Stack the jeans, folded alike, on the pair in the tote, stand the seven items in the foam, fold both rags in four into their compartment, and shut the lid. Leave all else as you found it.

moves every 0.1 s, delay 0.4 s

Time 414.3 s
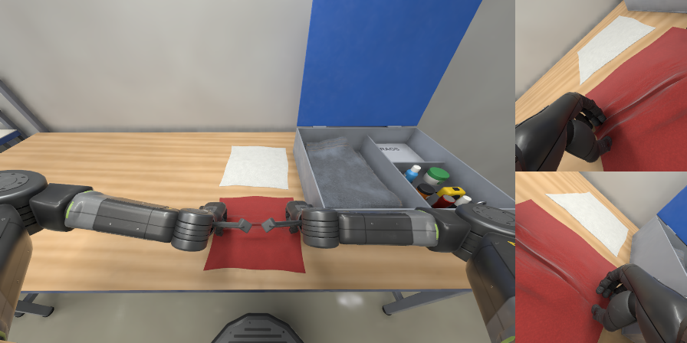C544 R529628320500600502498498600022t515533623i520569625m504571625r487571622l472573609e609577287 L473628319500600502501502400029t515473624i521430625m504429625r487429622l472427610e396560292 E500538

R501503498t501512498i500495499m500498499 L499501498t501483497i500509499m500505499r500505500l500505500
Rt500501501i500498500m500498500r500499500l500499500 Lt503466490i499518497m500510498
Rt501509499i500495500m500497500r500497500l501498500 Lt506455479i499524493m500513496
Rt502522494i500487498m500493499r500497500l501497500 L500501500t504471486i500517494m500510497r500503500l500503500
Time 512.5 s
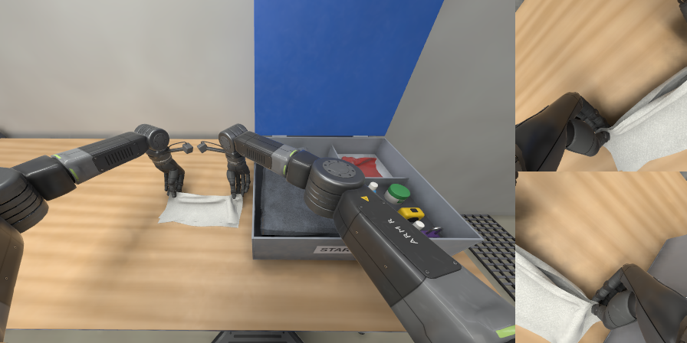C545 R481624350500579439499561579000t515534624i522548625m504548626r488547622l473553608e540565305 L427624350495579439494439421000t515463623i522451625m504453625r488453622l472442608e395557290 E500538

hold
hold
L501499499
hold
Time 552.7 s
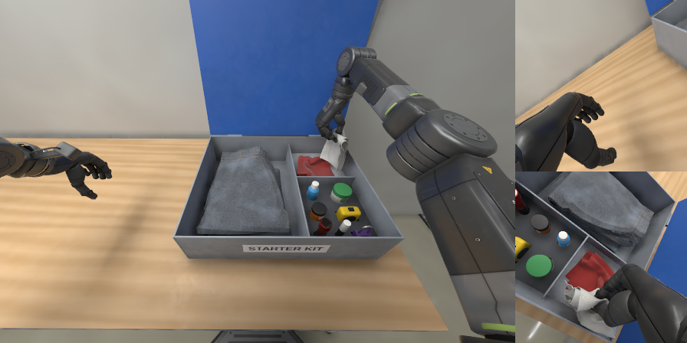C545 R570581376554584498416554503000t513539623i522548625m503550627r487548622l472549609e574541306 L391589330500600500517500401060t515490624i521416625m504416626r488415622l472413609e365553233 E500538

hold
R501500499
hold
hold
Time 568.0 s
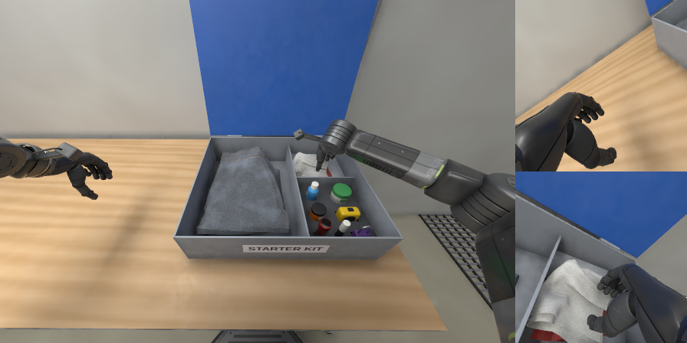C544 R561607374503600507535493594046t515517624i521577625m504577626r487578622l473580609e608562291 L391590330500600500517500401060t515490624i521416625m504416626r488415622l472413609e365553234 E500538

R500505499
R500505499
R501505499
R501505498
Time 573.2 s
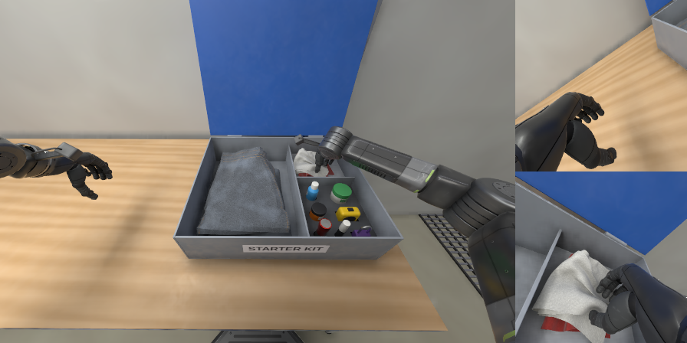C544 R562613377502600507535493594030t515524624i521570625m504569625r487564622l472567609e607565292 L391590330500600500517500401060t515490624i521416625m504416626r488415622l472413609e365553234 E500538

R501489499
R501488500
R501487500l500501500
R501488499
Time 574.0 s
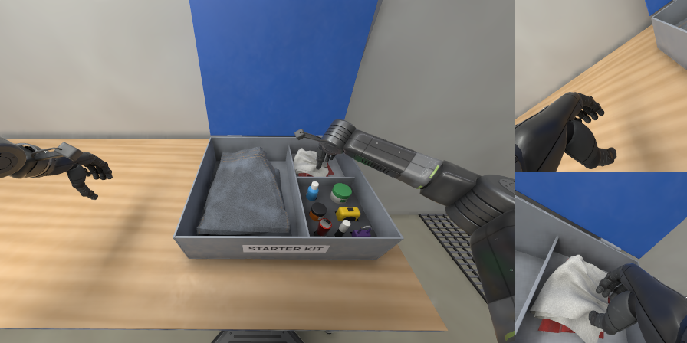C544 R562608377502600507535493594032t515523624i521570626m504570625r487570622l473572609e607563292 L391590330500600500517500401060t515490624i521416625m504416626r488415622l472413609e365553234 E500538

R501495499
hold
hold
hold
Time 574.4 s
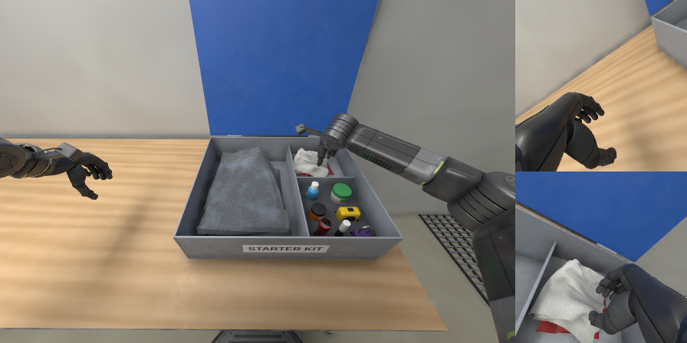C544 R562604377502600506535493594032t515523624i521570626m504571625r487570622l473573609e607562292 L391590330500600500517500401060t515490624i521416625m504416626r488415622l472413609e365553234 E500538

R501500498500498500500t500496500i500504500m500504500r500505500l500504500
R502501498501496500500
R503502499501494500500
R504502499502492500500
R503503498502490500500
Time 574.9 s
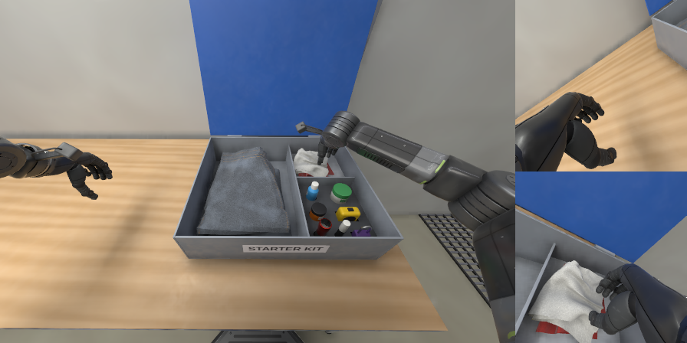C544 R562603377502600507535493594032t515523624i521570626m504571625r487570622l473573609e607561292 L391590330500600500517500401060t515490624i521416625m504416626r488415622l472413609e365553234 E500538

R504504498502490500500
R504504498502490500500e509499492
R504503499502490500500
R503502499502490500500
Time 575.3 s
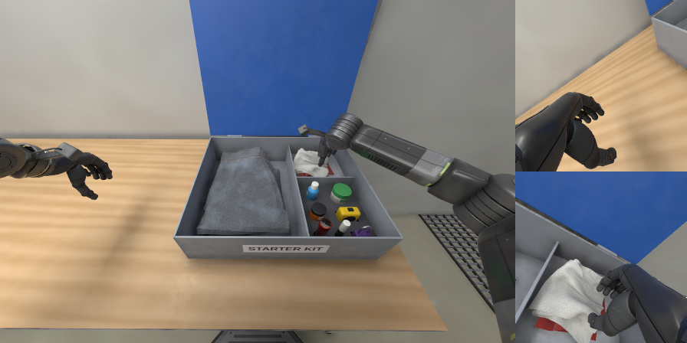C544 R563604377502600508529492595040t515519624i521574626m504574625r487575622l473577609e609562290 L391590330500600500517500401060t515490624i521416625m504416626r488415622l472413609e365553234 E500538

R503504498501491500500
R503503498501493500500
R502501499501494500500
R502500499
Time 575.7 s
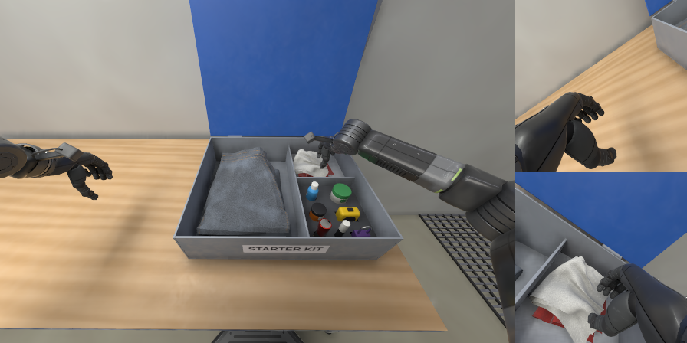C544 R564606376501599511515489598040t515519624i521574626m504574625r487575622l473577609e613562287 L391590330500600500517500401060t515490624i521416625m504416626r488415622l472413609e365553234 E500538

hold
hold
R500499499
hold
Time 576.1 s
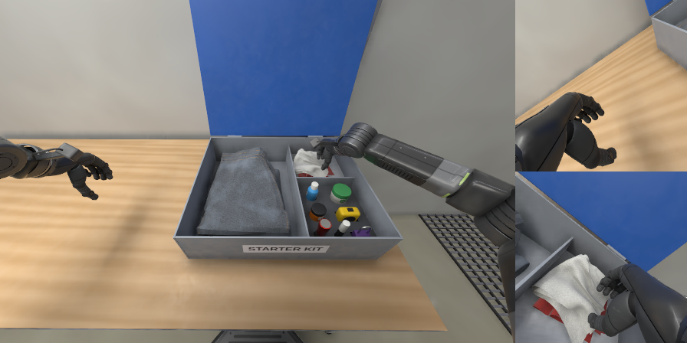C544 R565607376500599513502487599040t515519624i521574626m504574625r487575622l473577609e615563285 L391590330500600500517500401060t515490624i521416625m504416626r488415622l472413609e365553234 E500538

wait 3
R501500499
R501502499
R501503499
R501504499
R500504499
R500504499
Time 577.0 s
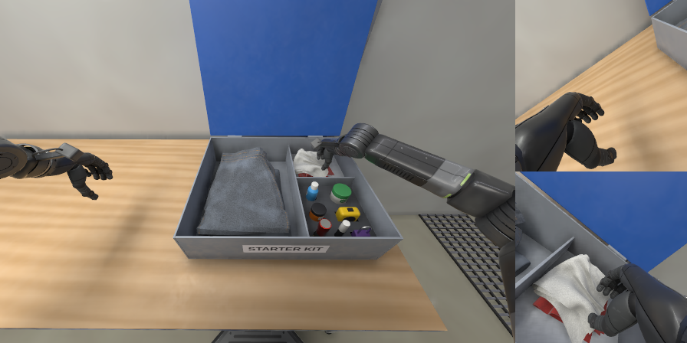C544 R565608376500599513501487599040t515519624i521574626m504574625r487575622l473577609e615563285 L391590330500600500517500401060t515490624i521416625m504416626r488415622l472413609e365553234 E500538

R501504499
R501504499
R501504499
R501504499
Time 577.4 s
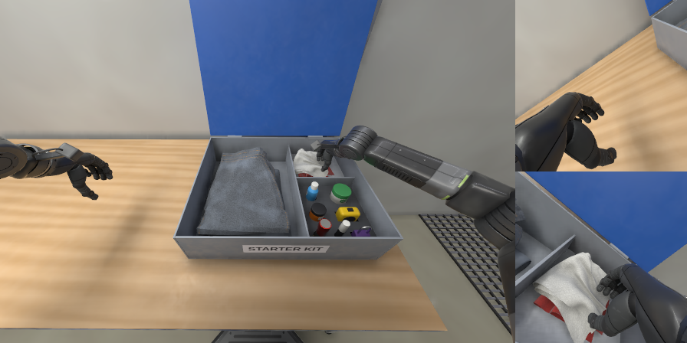C544 R565610376500599513501487599040t515519624i521574626m504574625r487575622l473577609e615564284 L391590330500600500517500401060t515490624i521416625m504416626r488415622l472413609e365553234 E500538

R501504499
R501504499
R500503499
R501502499
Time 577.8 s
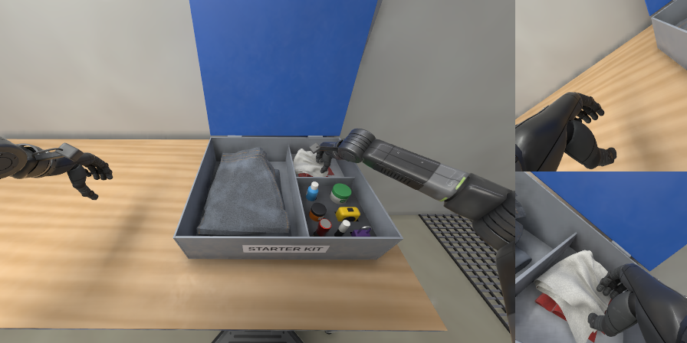C544 R565612376500599513501487599040t515519624i521574626m504574625r487575622l473577609e615565284 L391590330500600500517500401060t515490624i521416625m504416626r488415622l472413609e365553234 E500538

R501502499
hold
R501499500
Rt500499500
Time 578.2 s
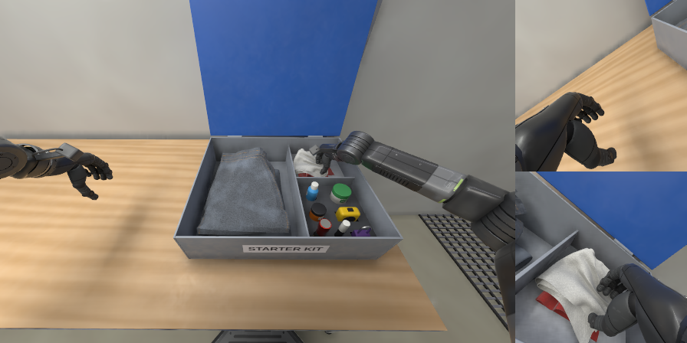C544 R565613376500599513501487599040t515520624i521574626m504574625r487575622l473577609e615566284 L391590330500600500517500401060t515490624i521416625m504416626r488415622l472413609e365553234 E500538

hold
hold
hold
hold
R501500499
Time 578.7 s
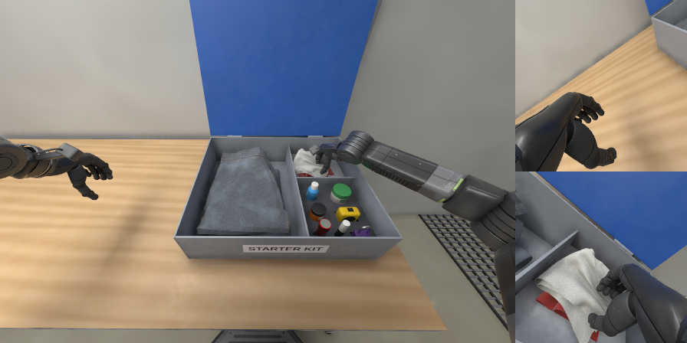C544 R565613377500599512501488599040t515519624i521574626m504574625r487575622l473577609e615566285 L391590330500600500517500401060t515490624i521416625m504416626r488415622l472413609e365553234 E500538

R501501499501499500500t500497500i500503500m500503500r500502500l500503500
R501501500500499500500t500490500i500509500m500508500r500508500l501505500
R501500501498500500500t500483500i500514500m500513500r500513500l500513500
R501500501t500475499i500517500m500516500r500517500l500515498
R501500501t500472498i500516500m500517500r500516499l499515496
R500500501499500500500t500478496
Rt500496499
R500498501t500507502
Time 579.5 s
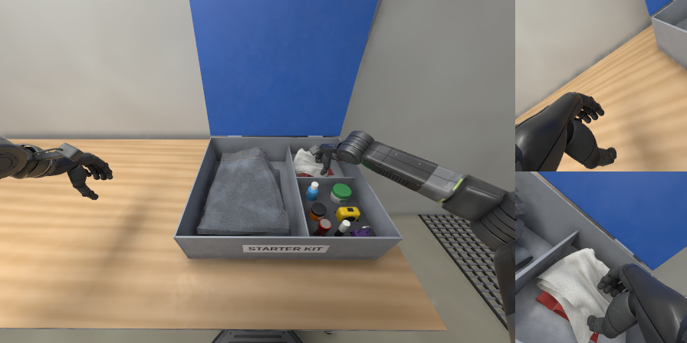C544 R565613377500599512500488599054t515512624i521582626m504582626r487582622l473583609e615566285 L391590330500600500517500401060t515490624i521416625m504416626r488415622l472413609e365553234 E500538

Rt500510503
R501498501499500500500t500506501l500503499
hold
R501499501
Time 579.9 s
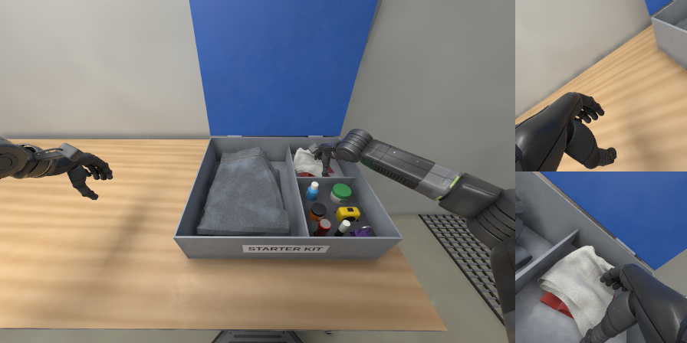C544 R565614377500600510501490600096t515485622i521598626m504598626r487598621l472596607e614566286 L391590330500600500517500401060t515490624i521416625m504416626r488415622l472413609e365553234 E500538

hold
R501499501
R501499501499500501500
hold
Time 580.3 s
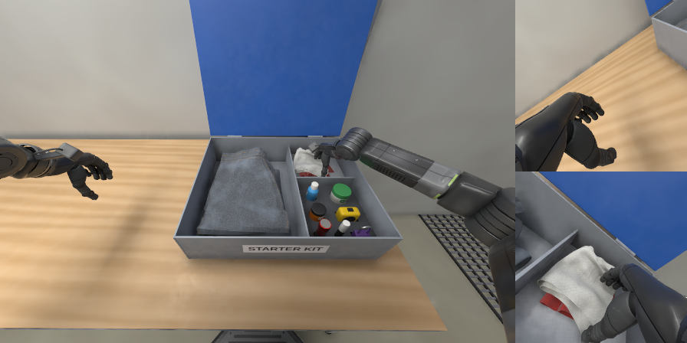C544 R565614378500600509501491600088t515495624i521598626m504599626r487598621l472598606e613566286 L391590330500600500517500401060t515490624i521416625m504416626r488415622l472413609e365553234 E500538

R500498500
R500496500
R501493499
R501489499
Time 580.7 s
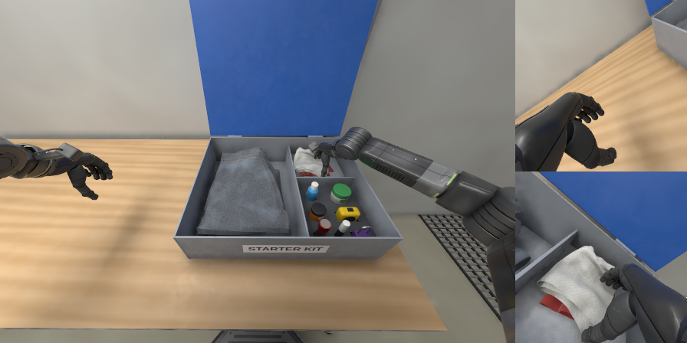C544 R565614379500600508501492600088t515495624i521598626m504599626r487598621l472599605e613566287 L391590330500600500517500401060t515490624i521416625m504416626r488415622l472413609e365553234 E500538

R501487499
R500485499
R500485499
R501485499
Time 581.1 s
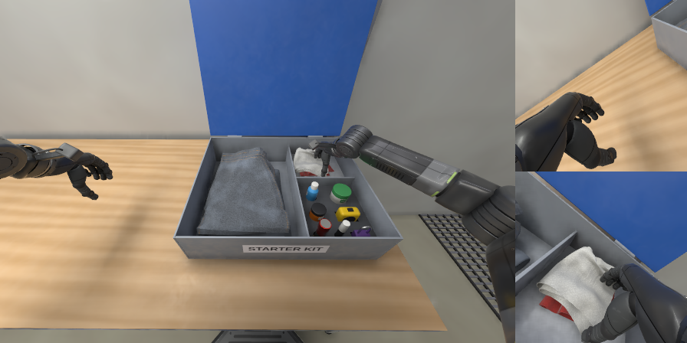C544 R565613379499600508501492600088t515495624i521598626m504599626r487598621l472599605e613565287 L391590330500600500517500401060t515490624i521416625m504416626r488415622l472413609e365553234 E500538

R501487499
R501490499
R501493499
R501496499
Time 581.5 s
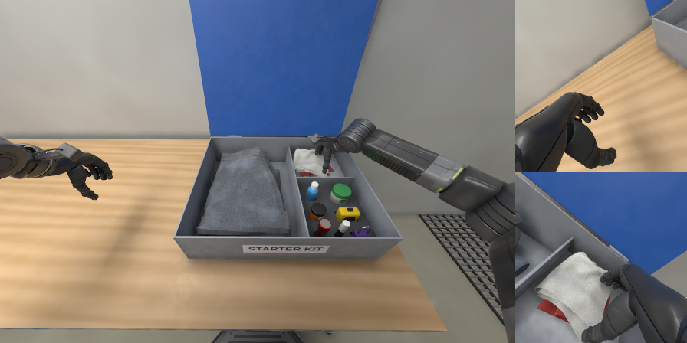C544 R565608379499600508501492600088t515495624i521598626m504599626r487598621l472599605e613563287 L391590330500600500517500401060t515490624i521416625m504416626r488415622l472413609e365553234 E500538

hold
hold
R500499500t500503500i500499500m500498500r500496500
R499500501t500509500i500493500m500492500r500490500l500495502
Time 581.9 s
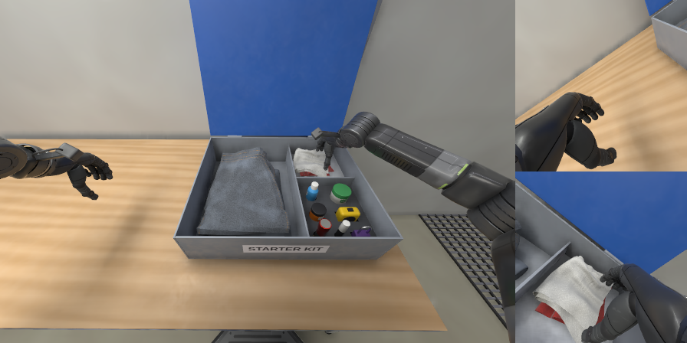C544 R565603379499600508501492600088t515495624i521598626m504599626r487598621l472599605e613562287 L391590330500600500517500401060t515490624i521416625m504416626r488415622l472413609e365553234 E500538

R497501502t500512500i500490500m500489500r500487500l500492503
R496503502t500512500i500490500m500488500r500487500l500493503
R495503503499500499500t500512500i500490500m500488500r500489500l500492502
R496503503t500510500i500490500m500489500r500495500l500491501
R496502503t500504500i500492500m500495500r500496500
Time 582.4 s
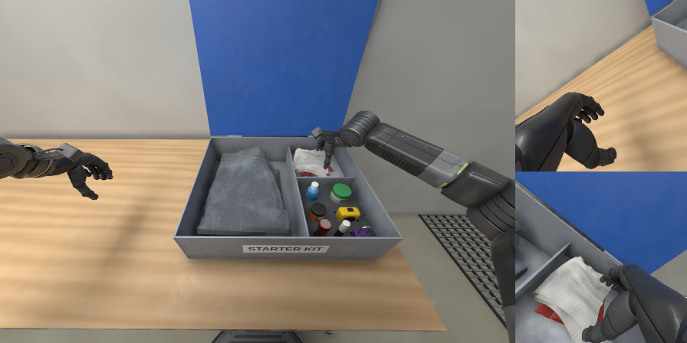C544 R565603379499600508501492600082t515499624i521596626m504596626r487594621l472598606e612562288 L391590330500600500517500401060t515490624i521416625m504416626r488415622l472413609e365553234 E500538

R496503503t500502500i500496500m500497500l500495500
R496503503t500503499i500498499m500498499l500496500
R496503504t501515498i500493499m500494499
R495502504t500501500i500498500m500499500
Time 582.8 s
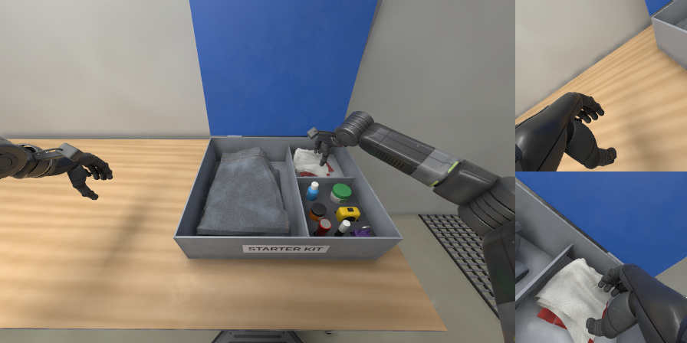C544 R563605381500600507501493600053t515513624i521582626m504581626r487580621l472586609e610562290 L391590330500600500517500401060t515490624i521416625m504416626r488415622l472413609e365553234 E500538

R496502503i500501500
R498502502499500500500
R499501501
R499499500
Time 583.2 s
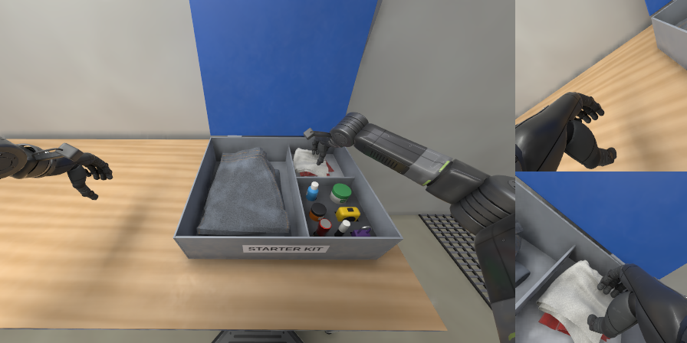C544 R561606382500600507501493600042t515519624i521576625m504577625r487578621l472580609e608563291 L391590330500600500517500401060t515490624i521416625m504416626r488415622l472413609e365553234 E500538

Rt500499500
hold
R501499499
hold
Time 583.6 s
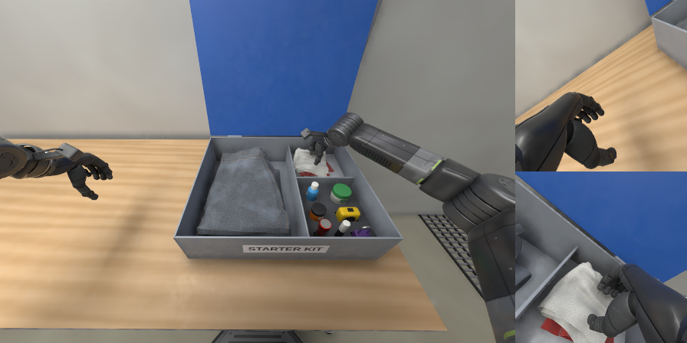C544 R559608384500600506501494600045t515517624i521577625m504577625r487578621l472580609e606563292 L391590330500600500517500401060t515490624i521416625m504416626r488415622l472413609e365553234 E500538

R501500499
R501501499
R501502499
R501503499
R501504499
R501505499e501499499
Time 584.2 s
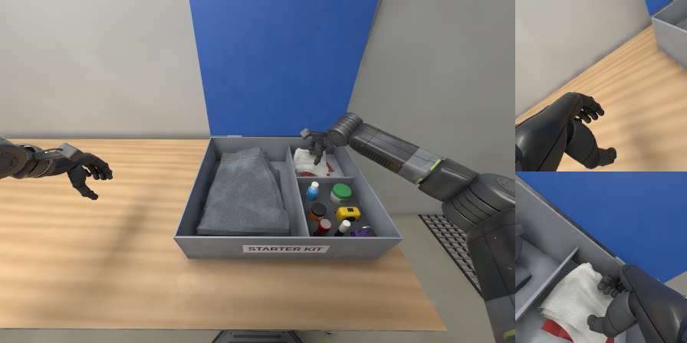C544 R559608384500600506501494600046t515517624i521577625m504577625r487578621l472580609e606563293 L391590330500600500517500401060t515490624i521416625m504416626r488415622l472413609e365553234 E500538

R501505499
R501505500
R501506499
R501505499
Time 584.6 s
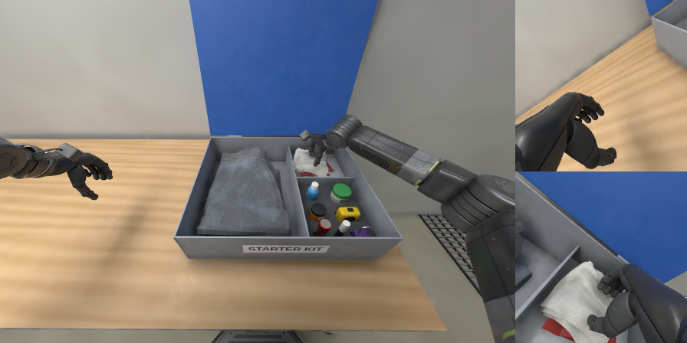C544 R559609384500600506501494600046t515517624i521577625m504577625r487578621l472580609e606564292 L391590330500600500517500401060t515490624i521416625m504416626r488415622l472413609e365553234 E500538

R501505499
R501505499501500501500
R501504499
R501503499
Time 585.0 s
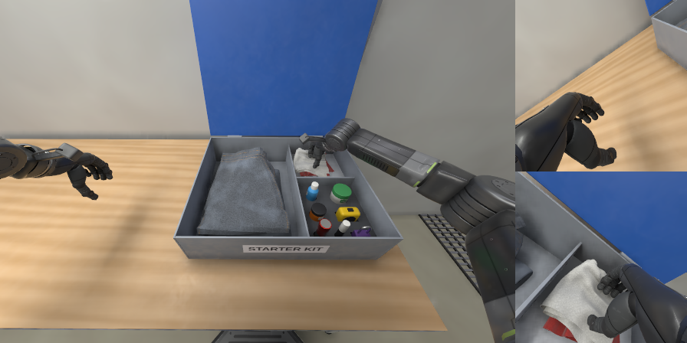C544 R559612384500600506501494600046t515517624i521577625m504577625r487578621l472580609e606564292 L391590330500600500517500401060t515490624i521416625m504416626r488415622l472413609e365553234 E500538

R501503499
R501499499
hold
hold
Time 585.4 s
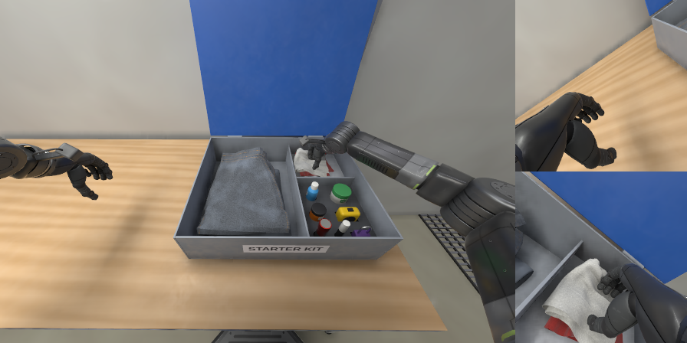C544 R559614384500600507501493600046t515517624i521577625m504577625r487578621l472580609e606566292 L391590330500600500517500401060t515490624i521416625m504416626r488415622l472413609e365553234 E500538

hold
hold
hold
R501501499501500499500t500499501
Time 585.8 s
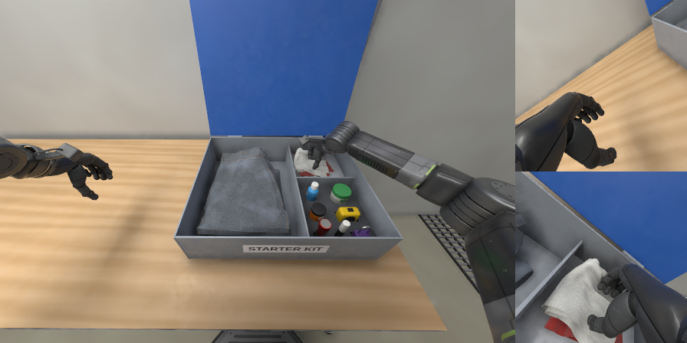C544 R559613384500600506501494600046t515517624i521577625m504577625r487578621l472580609e606566292 L391590330500600500517500401060t515490624i521416625m504416626r488415622l472413609e365553234 E500538

hold
R501501498
R501501497
R502502496
R502501495
R503501494t499497500
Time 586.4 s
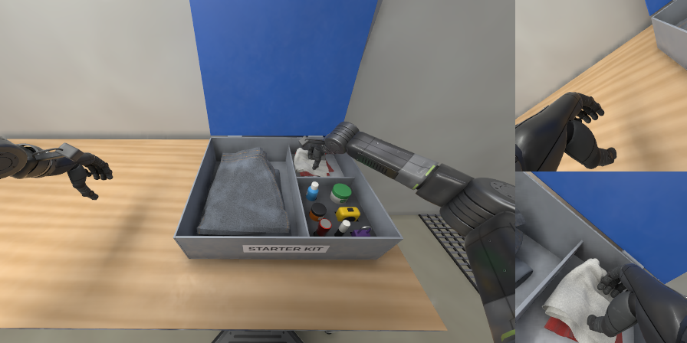C544 R559613384501600507501493600046t515517625i521577625m504577625r487578621l472580609e606566292 L391590330500600500517500401060t515490624i521416625m504416626r488415622l472413609e365553234 E500538

R503501494
R503501494
R503501493t499496499
R503501493
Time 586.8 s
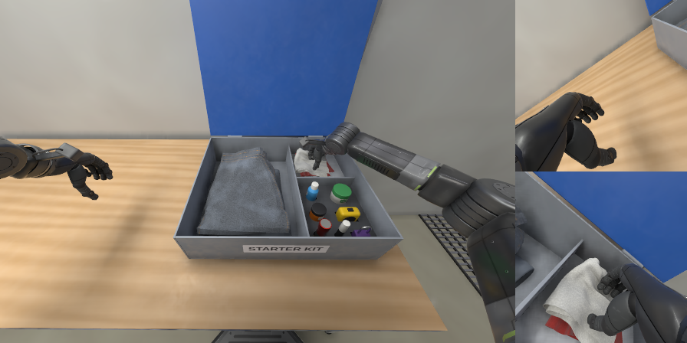C544 R559613383501600507501493600044t515518625i521577625m504577625r487578621l472580609e607566292 L391590330500600500517500401060t515490624i521416625m504416626r488415622l472413609e365553234 E500538

R503501494
R503501494
R503501495
R503501496t500497501
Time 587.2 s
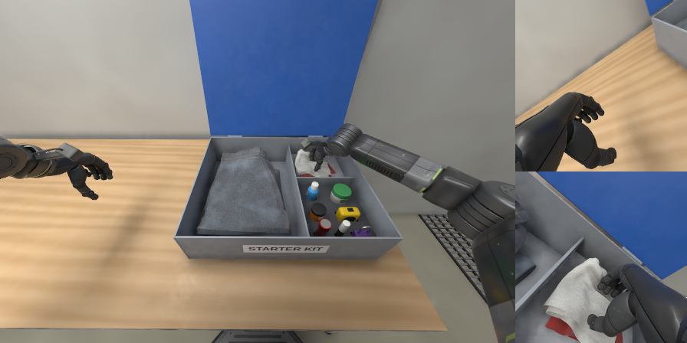C544 R560614381501600507501493600045t515517624i521577625m504577625r487578621l472580609e609566290 L391590330500600500517500401060t515490624i521416625m504416626r488415622l472413609e365553234 E500538

R502500496
R502498497
R501496498
R501491499
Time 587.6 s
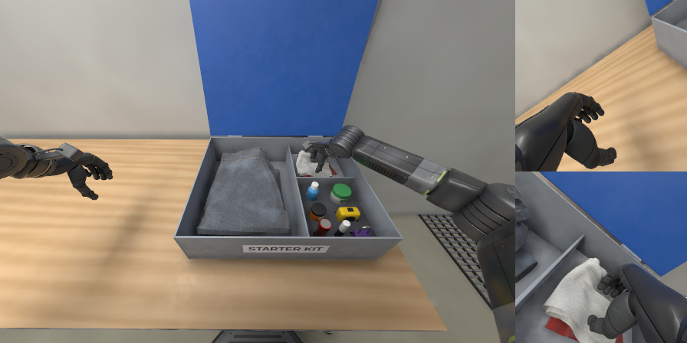C544 R561614379500600507501493600046t515516624i521577625m504577625r487578621l472580609e610566289 L391590330500600500517500401060t515490624i521416625m504416626r488415622l472413609e365553234 E500538

R501487499
R501482499t500501500
R500480499
R500479499t500502500
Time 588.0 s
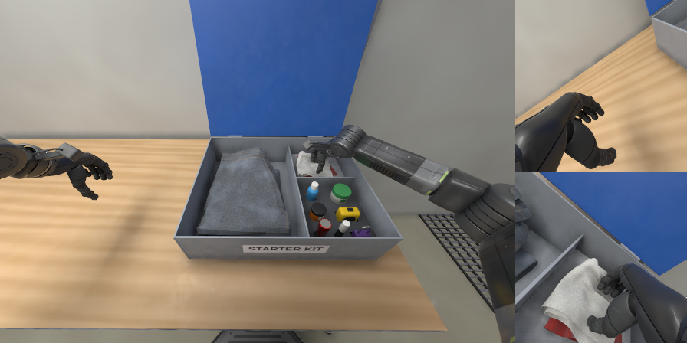C544 R561613378501600507501493600047t515515625i521577625m504577625r487578621l472580609e611566289 L391590330500600500517500401060t515490624i521416625m504416626r488415622l472413609e365553234 E500538

R501479500
R501483499
R501488499
R501493499
